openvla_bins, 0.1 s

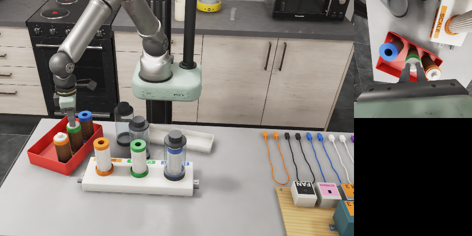R -372 11 1257, -3 81 59, 21 58 -79, 16. Base. Camera 911, 2 -81 -59

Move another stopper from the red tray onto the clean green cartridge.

128 127 127 128 128 128 0 128 128 128
